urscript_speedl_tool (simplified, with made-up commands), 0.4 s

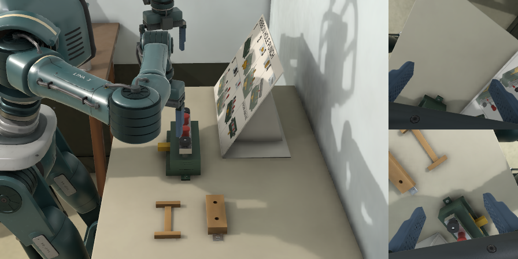R -81 682 1131, 0 100 0, -95 0 32, 85. L -96 681 1597, -1 100 0, 93 1 37, 110. Base. Camera 1673, 0 52 85, 100 0 0

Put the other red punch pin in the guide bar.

right: speedl(in_tool([0.006, 0.001, -0.001, 0.01, 0.00, 0.00]), a=5)
right: rq_move(0)
left: speedl(in_tool([0.000, 0.000, 0.000, 0.00, 0.00, 0.00]), a=5)
left: rq_move(1)
set_base([0.000, 0.000, 0.000])
